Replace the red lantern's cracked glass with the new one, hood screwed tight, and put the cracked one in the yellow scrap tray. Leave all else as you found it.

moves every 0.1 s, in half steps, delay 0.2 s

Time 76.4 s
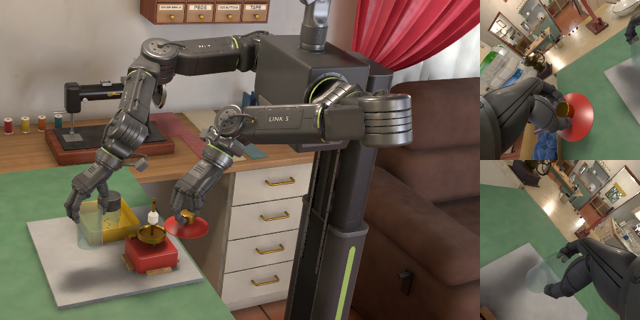C525 R435688570500600500423499436052t513508605i520573605m505572605r492535549l482535544e461626659 L491669536500600500572500569025t512480604i520442605m505443605r491464547l482465543e575603524

R549382523500480500500t501517498l500500499e493432540 Lt502478493m500510496
R573400534501478498500t501515499i499492500m500493499r500501499 Lt502479494
R598432547501478498500t501513499i499493500m500494499
R613462554501478498500 Lt502480494m500509497
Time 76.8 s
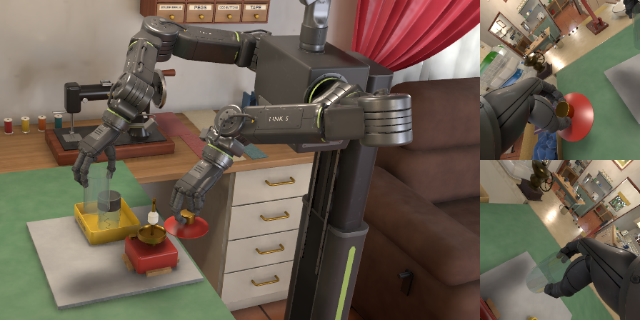C525 R442668573499600499430499429051t513508605i520572606m505572605r491535548l482535543e459614666 L490669536500600500572500569024t512479604i520442605m505443605r491464547l482465543e575603524

R615486554501480498500e495472540
R608498550503484499500t501514499 L501498503
R587510541 Lt502481495i498510497m501508497
R567516532t501515499i499492500m500493499
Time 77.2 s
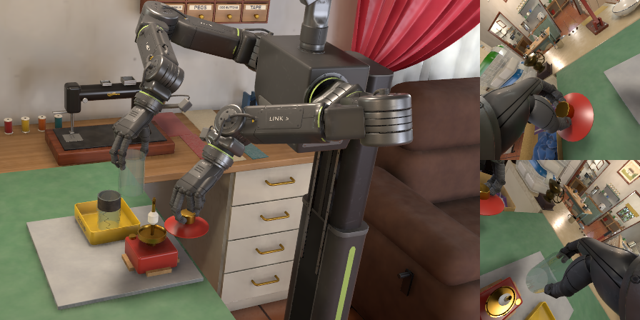C525 R461663582499600499439499421052t513508605i520572606m505572605r491536547l482535543e458608674 L491669536500600500572500569025t512480604i520442605m505443605r491464547l482465543e575603524

R540514520501498498500
R519508511
Rt501516498
Rt501518498i499491500m500492499
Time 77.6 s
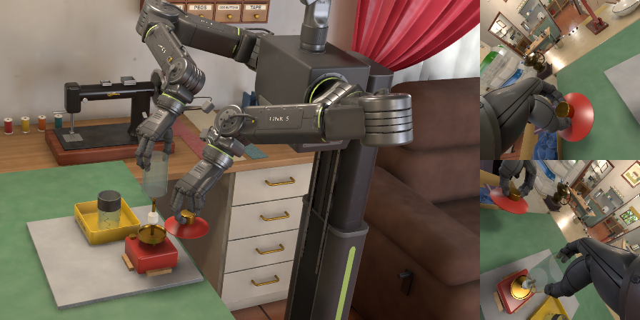C525 R469665585500600500440500420052t513508605i520572606m505572605r491536547l482535543e457608675 L491669536500600500572500569025t512480605i520442605m506443605r491464547l482465543e575603524

Rt501519497i499490499
R501502503
R501518503t501517498
R499538504t501515499i499492500
R499558504t501512499i500493500m500494499
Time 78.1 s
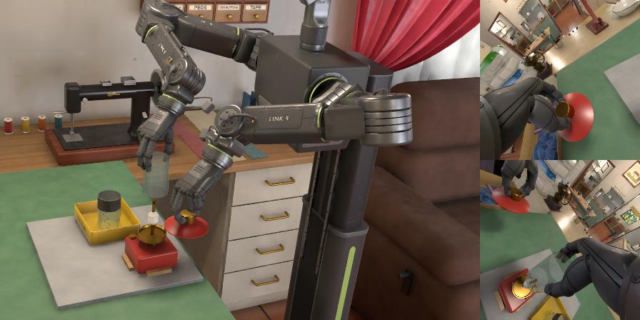C525 R469666585500600500441500420051t513508604i520572605m505572605r491536547l482535543e457608675 L491669536500600500572500569025t512480605i520442605m506443605r491464547l482465543e575603524

R499570504t501509499i500495500m500496499 Lt503481495i499509498
R501578503t501509500e497540484
R503578503i499495500e496544488
R503572503t501511500e498542487
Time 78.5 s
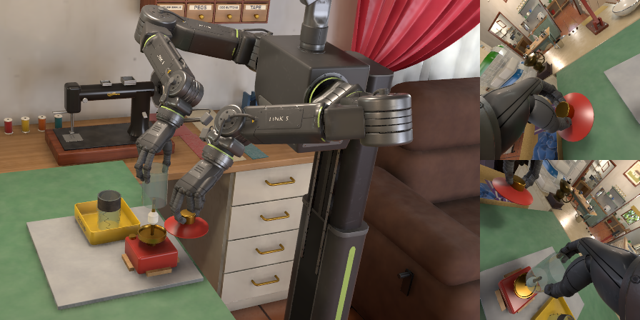C525 R469676585500600500441500420052t513507604i520572605m505572605r491536547l482535543e456615674 L490669536500600500572500569025t512480605i520442605m506443605r491464547l482465543e575603524

R502562505t501515499i499493500m500494500e499540489 Lt502482495
R501548504t501521497i499490499m500491499 Lm499507498
R501534503t501523496i499488499m500489498 Lt502483496
R501522503
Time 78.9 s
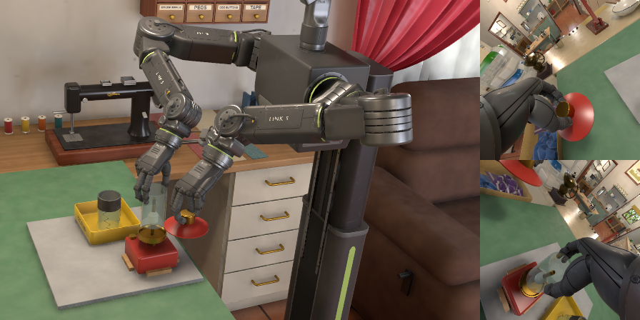C525 R469689585500600500441500420052t513508605i520572605m505572605r491536547l482535543e456622672 L491669536500600500572500569025t513480605i520442605m506443605r491464547l482465543e575604524

R501516503t501519497i499490499m500491498
R502514505t501514499i499492500m500493499 Lt502484496i498509498
R501512503t500511499i499494500m500495499 Lt501485496
R501508503t500508500i500496500m500497500 Lm500506498
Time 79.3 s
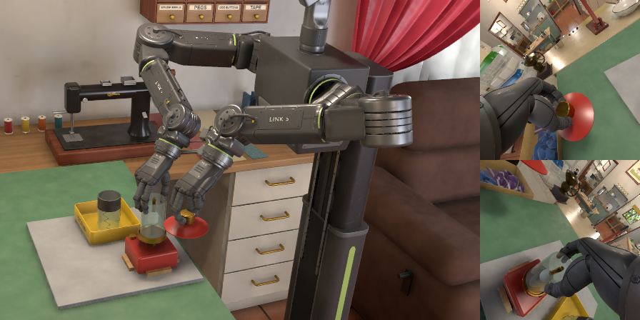C525 R469693585500600500441500420051t513508604i520572605m505571605r491536547l482535543e456624671 L491669536500600500572500569025t513480605i520442605m505443605r491464547l482465543e575604524

Rt500506500m500498500 Li499508498
Ri500496500r500500501l500500501 Lt501486496
Rt501512499i499495500m500495499
Rt501518498i499492500m500493499
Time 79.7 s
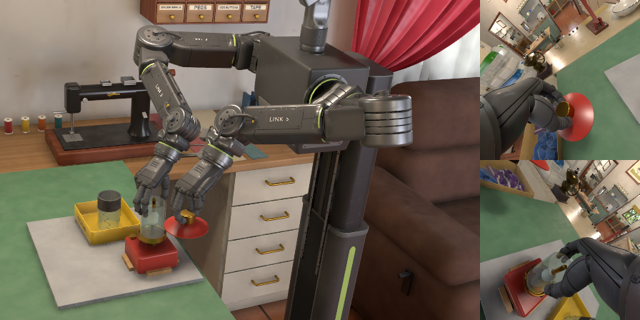C525 R469695585500600500441500420053t513507605i520572605m505572605r491536547l482535543e456625671 L491669536500600500572500569025t513480605i520442605m505443605r491464547l482465543e575604524

Rt501515499i499493500m500494499 Lt501483495i499509497m500507497
Rt500504500i500498500m500498500 Lt501481495i498510497m500508497
Rt500498500i500501500m500501500 Lt501480494i498511497
Rt500498500m500502500 Lt501478493i498512497m500509497
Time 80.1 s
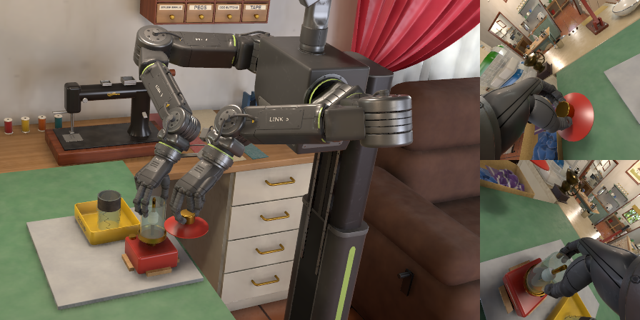C525 R469695585500600500441500420052t513507605i520572605m505572605r491536548l481535544e456625671 L491669536500600500572500569025t513480605i520442605m505443605r491464547l482465543e575604524

Rt500498500i500502500m500503500 Lt502477493m500510497
Rt500497500i500503500m500503500
Rt500494500i500506500m500506500r500499501
Rt500490500i500510500m500510500l501498502 Lt502479494m500509497
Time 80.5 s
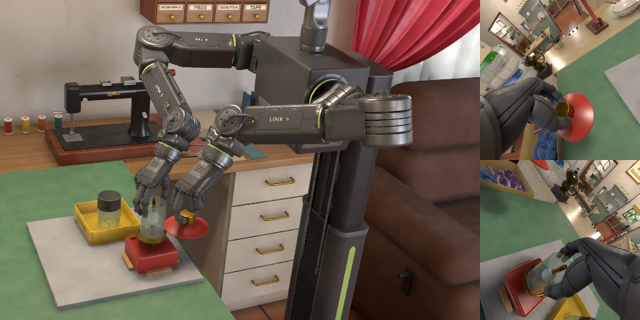C525 R469695585500600500441500420058t513504605i520575605m505574605r491536548l481535544e456625671 L491669536500600500572500569025t513479605i519442605m505443605r491464547l482465543e575604524

Rr500498503l500499502 Lt501481494i499511497
Rr500498503l501498503 Lt501483495i499510497m500508497
Rt500498500r500498503 Li499509498
Rr500499503l501499502 Lt501484496m500507498
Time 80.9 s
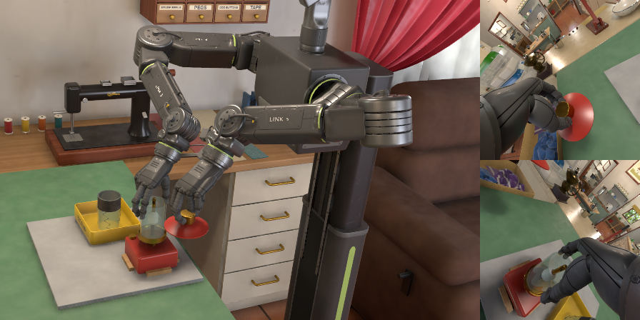C525 R469695585500600500441500420077t513495605i520584605m505584605r492534551l482533546e456625671 L491669536500600500572500569025t513480605i520442605m505443605r491464547l482465543e575604524

hold
Rl500500502
R501496504r500500501 Lt501485496
R501488504r500501501 Li499508498m500506497
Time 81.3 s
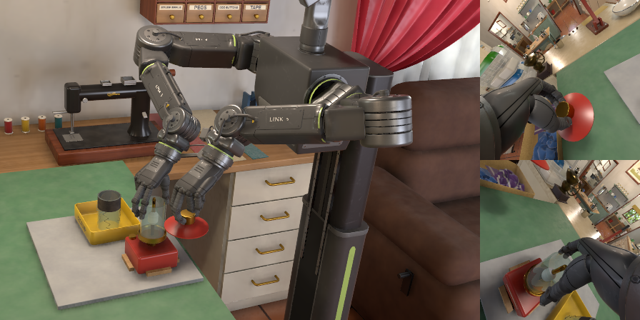C525 R469695585500600500441500420078t513494605i520585605m505584605r492533554l482532548e456625671 L491669536500600500572500569025t513480605i520442605m505443606r491464547l482465543e575604524

R501480503l500500501 Lt501486497
R501464503r500501501 Lm500506498
R501450504 Lt501484496i499509498m500507498
R497428516e500450517 Lt501482495m500508498
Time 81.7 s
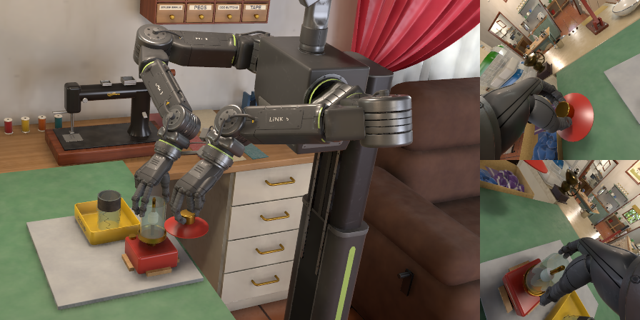C525 R469692585500600500441500420078t513494605i520585605m505584605r492534555l482532550e456624672 L491669536500600500572500569025t513480605i520442605m505443605r491464547l482465543e575604524

R490416530 L500498506500498500500
R476418557 L494498523500490500500t501483495m500507497e470490500
R462432584 L484498545500478500500t501484496e439484504
R453450606 L470496574500460500500t501485497m500507498e391458522
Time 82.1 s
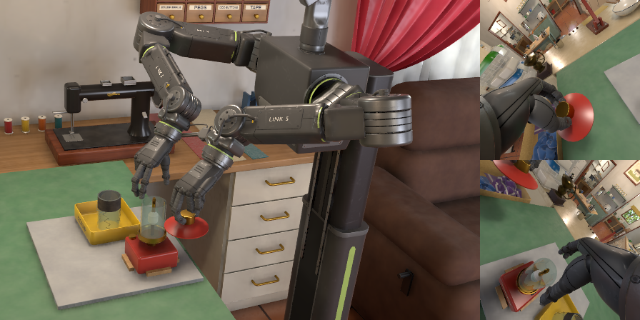C525 R467679589500600500441500420078t513494605i520585605m505584605r492534555l482532550e455615678 L490669537500600500571500570025t512480605i520442605m505443606r491464547l482465543e574603524

R447464617 L460498596500444500500t501486496e351432550
R446472619 L454498609500430500500t501485496e326410588
R446474619 L455498611500422500500i499508498m500506498e325408622
R449474618 L456496610500418500500t501486497i499507498e337416647
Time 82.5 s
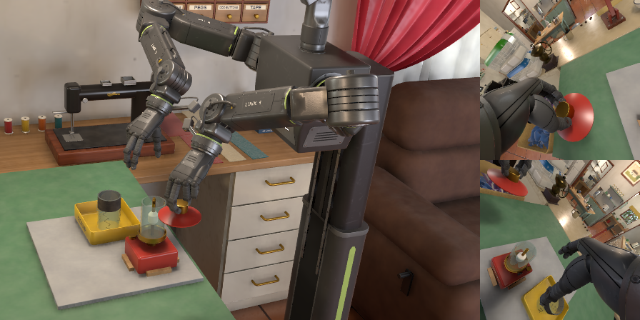C525 R458672608500600499441499420078t513494605i520585605m505584605r492534555l482532550e455610700 L484669551501600500548499588025t512480605i520442605m505443606r491464547l482465543e551593531

R449474618 L458496608499416502500t502487497e357434662
R451474618 L458498610499416502500e376454671
R449474616 L458504610500418500500e395478669
R451476610 L461516601500426500500t501486496e412506645
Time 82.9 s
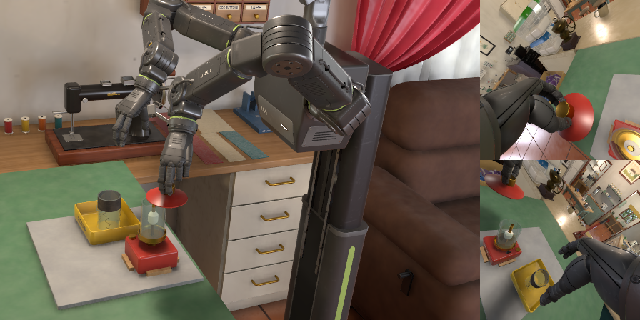C525 R449667628500600499441499420078t513494605i520585605m505584605r492534555l482532550e460610722 L476669569500600500499500600025t512480605i520442605m505443606r491464547l482465543e525580558

R455478601 L466530586502438501500e426532605
R463482582 L479542554502452501500t501484496i498508498
R474484563 L492546525502466501500t501483495i498509497m500507497
R485490537 L501534504t502480494i498511497m500509497
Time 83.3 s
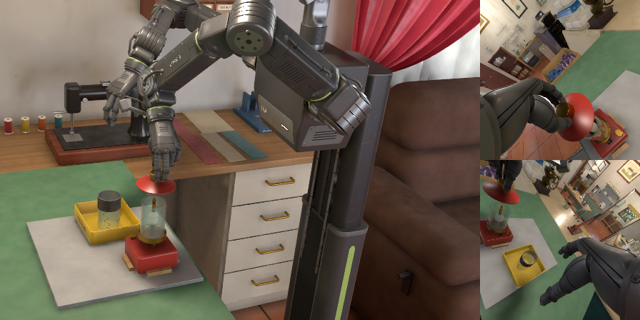C525 R440663646500600499441499420078t513494605i520585605m505584605r492534555l482532550e469613739 L469673585500600500460500592025t513480604i520442605m505443606r491464547l482465543e512583578

L505516498t502479494
Lt502476492i499512496m500510496
hold
Lt502477493i499512497
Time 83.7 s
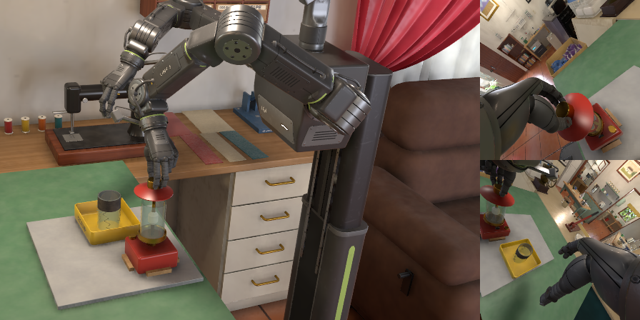C525 R438662651500600499441500420078t513494605i520585605m505584605r492534555l482532550e472615743 L469678586500600500453500588025t512480604i519442605m505443605r491464547l482465543e509587579

Lt502478493
L503500499500498500500
R504498495 Lt502480494i498511497m500509497
Lt502483495i498509497m500507497
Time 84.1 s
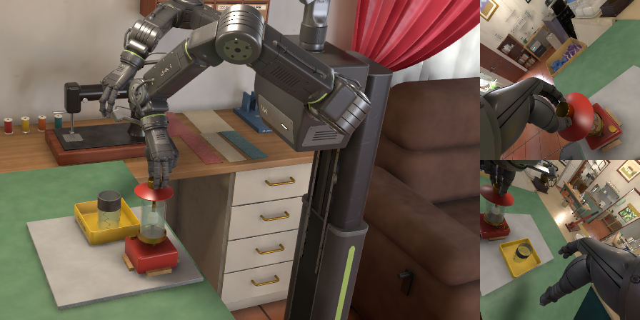C525 R438662651500600500441500420078t513494605i520585605m505584605r492534555l482532550e472615743 L469678586500600500453500588025t512480604i520442605m505443605r491464547l482465543e509587579

R506498496 Lt502484496i498509498m500507498
Li499508498m500506498
Li499509498m500507498
Lt501484496
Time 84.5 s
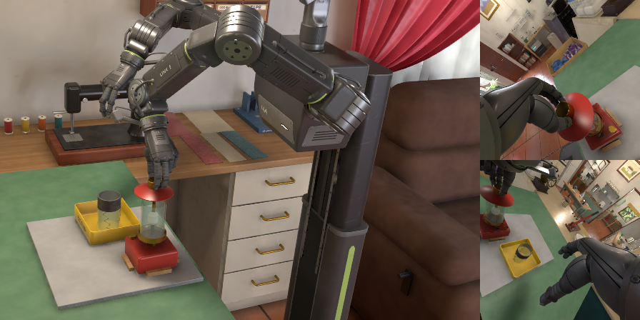C525 R438662651500600500441500420078t513494605i520585605m505584605r492534555l482532550e472615742 L469678586500600500452500588025t513480605i519442605m505443605r491464547l482465543e509587579

hold
L503500497
L504508495
L506516496e493516489
L505516498e493518489
L503514499e493518491
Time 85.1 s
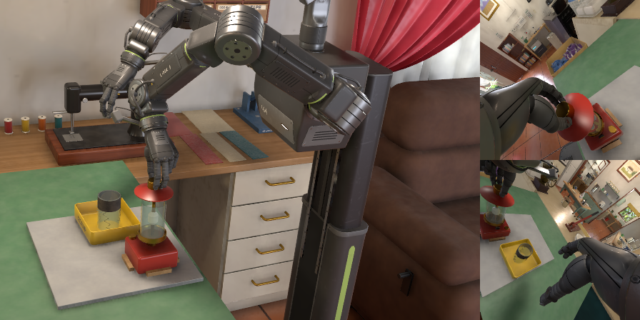C525 R438662651500600500441500420078t513494605i520585605m505584605r492534555l482532550e472615742 L469679586500600500452500588025t513480605i519442605m505443605r491464547l482465543e509588579

L503510499e494514494
R503498499 L503510499
L504508499
L503508499
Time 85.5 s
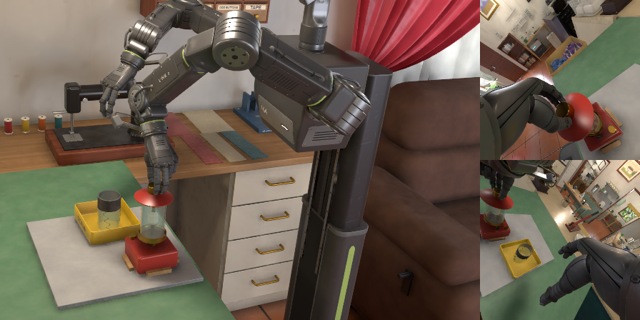C525 R438662651500600500441500420078t513494605i520585605m505584605r492534555l482532550e472615742 L469682586501600500452500588025t513480605i519442605m505443605r491464547l482465543e508590577

hold
L503502499
hold
hold
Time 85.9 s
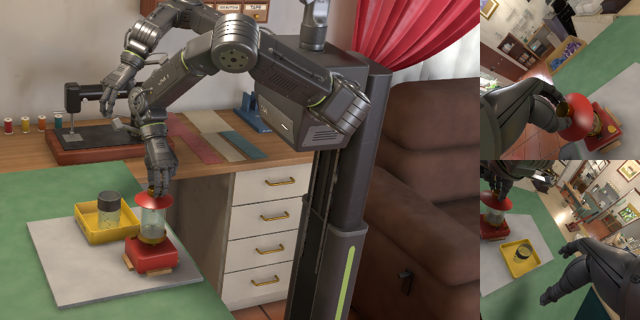C525 R438662651500600500441500420078t513494605i520585605m505584605r492534555l482532550e472615742 L470683586500600500452500588025t512480605i519442605m505443606r491464547l482465543e507591577

L503500499500508500500e500504494
L503500499500520500500e502504488
L503500499500542500500
L503500499500564500500
L503500499500592500500
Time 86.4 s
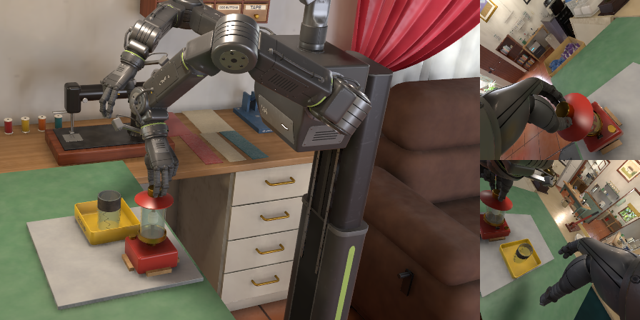C525 R438662651500600500441500420078t513494605i520585605m505584605r492534555l482532550e472615742 L470683586501600500458500591025t513480605i519442605m505443606r491464547l482465543e508591576

L503500499502612501500e530474462
L503502497502626501500e538496420
L503500499502630501500e545510399
L503500499500630500500e554522387
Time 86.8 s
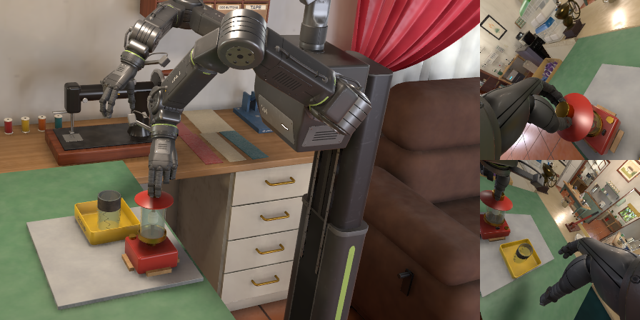C525 R438662651500600500441500420078t513494605i520585605m505584605r492534555l482532550e472615742 L470683585501600500512500599025t513480605i519442605m505443606r491464547l482465543e513587570

L502500501502630501500e566546370
L502502501502630501500e582578353
L503502499501630503500e598602350
L503502497501630503500e601608374
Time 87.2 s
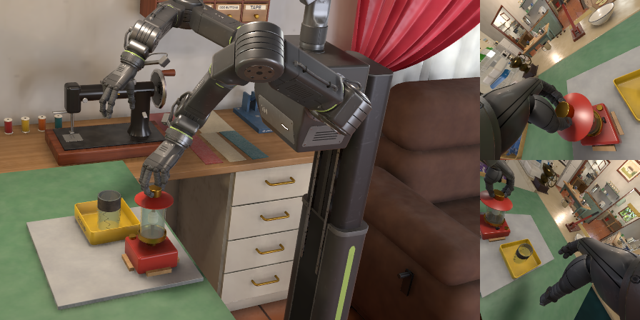C525 R438662651500600500441500420078t513494605i520585605m505584605r492534555l482532550e472615742 L469683586501600500579499561025t513480605i519442605m505443605r491464547l482465543e523593548

L504502495501628503500e591588407
L503502497502618501500e566552444
L503502499502606501500
L503502499502594501500e513504494
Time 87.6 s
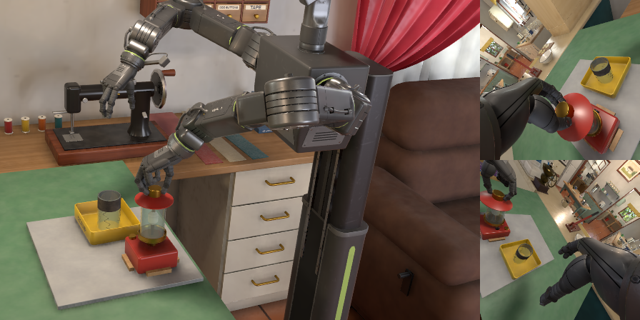C525 R438662650500600500441500420078t513494605i520585605m505584605r492534555l482532550e472615742 L469683585501600499599499488025t513480605i519442605m505443605r491464547l482465543e539607530

L501502498502590501500e506534489
L501502498502590501500t500483495m500508497
L503502499503598499500
L503502499503610499500
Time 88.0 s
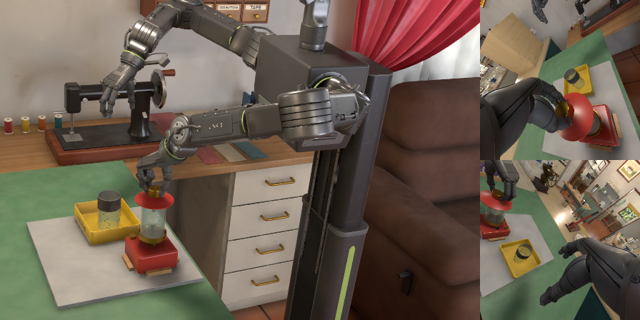C525 R438662651500600500441500420078t513494605i520585605m505584605r492534555l482532550e472615742 L469683585500600498576499435025t513480605i519442605m505443605r491464547l482465543e541612528

L502502501503622497500t500483495i499510497e444564521
L502502501503630497500t500481495i499511497m500509497
L503502503503630497500t500480494i499512497m500510497e412534552
L504500501503628497500t500479493i499513496m500511496e408500565
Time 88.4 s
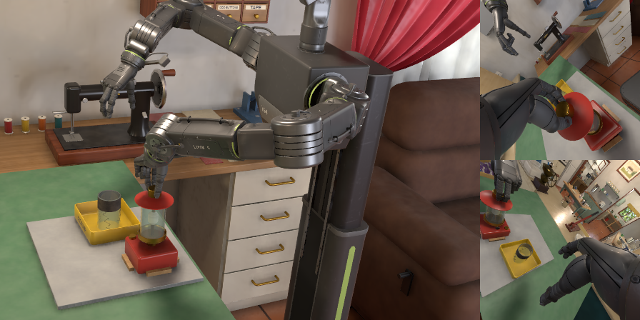C525 R438662651500600500440500420078t513494605i520585605m505584605r492534555l482532550e472615742 L469683585499600498520498402025t513479604i519441605m505443605r491464547l482465543e534623530

L505502504501622498500e403444585
L507502504501616498500i499512497e398384619
L507502505499608497500m500510496e399350664
L504500499498582499500t503473491i498511497m500510497e422374659
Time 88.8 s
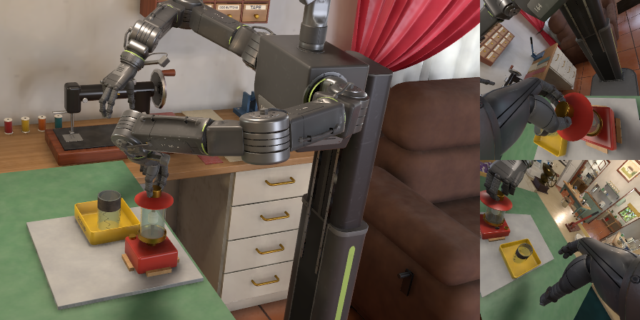C525 R438662650500600500441500420078t513494605i520585605m505584605r492534555l482532550e472615742 L469683586499600500447500415025t512480604i520443605m505443605r491464547l482465543e518616543

L501498496497548501500t503470490
hold
L503500497t503473491
Lt502476493i499510497m499509497
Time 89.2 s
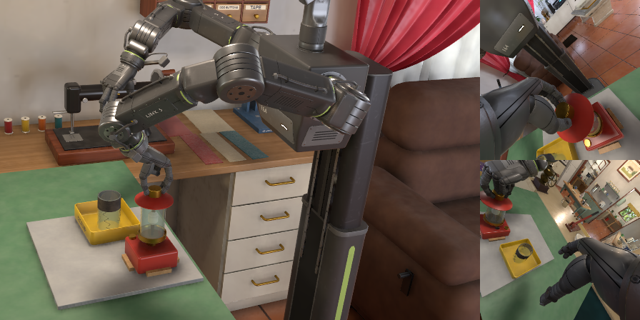C525 R438662651500600500441500420078t513494605i520585605m505584605r492534555l482532550e472615742 L469683586499600500415499447024t512481604i520443605m506444605r491464547l482465543e509600562

Lt502480495i499509498m499507498
Lt501490498i499504499m500504499
L502500501500496500500t501500500i499500500m501500500
L503500499501490498500t500501500i500499500m501499500
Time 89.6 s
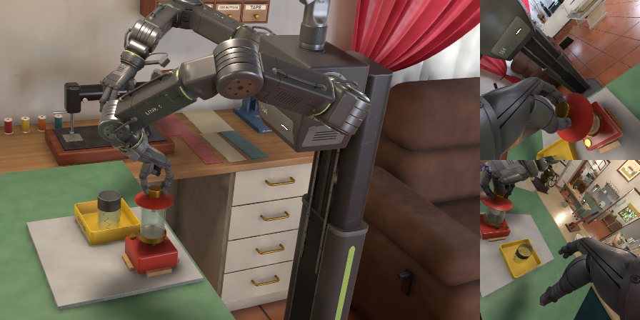C525 R438662651500600500441500420078t513494605i520585605m505584605r492534555l482532550e472615742 L469683586499600500415499448025t511480605i520443605m505443605r491464547l482465543e509600563

L501500498501482498500t500501500i500499500m500499500e503512486
L501500498501462498500t500501500i500498500m500498500e516520461
L501500498500434500500t500502500i500497500m500498500e535526430
L503500499500406500500t501505500i500494500m500494500r500501503l500501503e557532403
